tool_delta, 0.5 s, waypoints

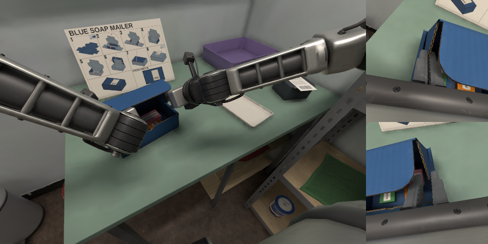R -38 308 421, -52 58 63, 77 0 64, 16. L -211 318 306, -54 55 64, 75 -3 66, 2. Base. Head -20 46. Camera 449, 0 72 70, 100 0 0

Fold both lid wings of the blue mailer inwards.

R511535475522477455517 L499500501500498500498 E500500
